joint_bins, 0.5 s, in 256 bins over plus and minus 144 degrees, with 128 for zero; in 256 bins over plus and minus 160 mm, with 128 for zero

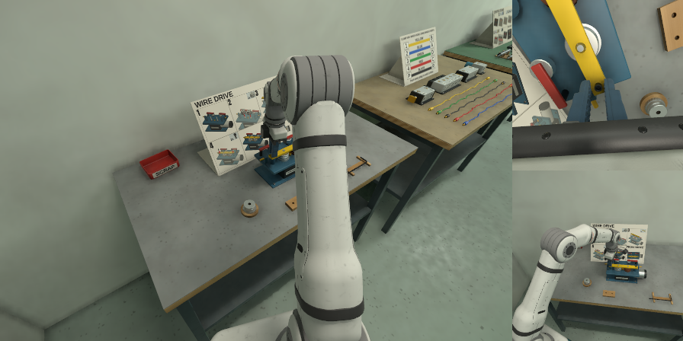R joints 9 37 85 0 58 -102, 655 -98 140, 0 0 -100, -100 -5 0, 16. Torso joints 480. Base. Camera 4 130 696, 71 -18 -69, -24 -97 0

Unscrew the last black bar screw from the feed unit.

128 128 128 128 128 185 36 128 128 128 128
